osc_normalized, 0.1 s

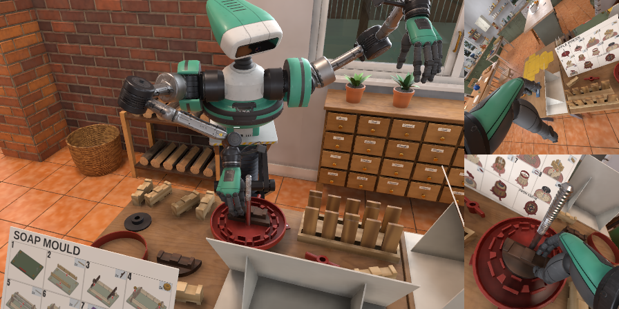R 452 -31 876, 5 23 -97, 94 -33 -3, 23, tips 15 28 124, 24 66 125, 7 66 125, -10 42 56, -22 42 50. L 413 431 1306, 0 0 -100, -100 0 0, 96, tips 15 12 123, 21 -106 124, 4 -106 125, -13 -107 122, -28 -104 102. Base. Camera 1321 -72 1598, -86 2 -51, 3 100 -2

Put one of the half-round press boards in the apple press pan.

[0.000, 0.000, 0.000, 0.001, -0.005, 0.000, 0.83, 0.000, 0.000, 0.000, 0.000, 0.000, 0.000, 0.000, 0.000, 0.000, 0.000, 0.000, 0.000, 0.000, 0.000, 0.000, 0.000, 0.000, 0.000, 0.000, 0.000, 0.000, -1.00, 0.000, 0.000, 0.000, 0.000, 0.000, 0.000, 0.000, 0.000, 0.000, 0.000, 0.000, 0.000, 0.000, 0.000, 0.000, 0.000, 0.000, 0.000]
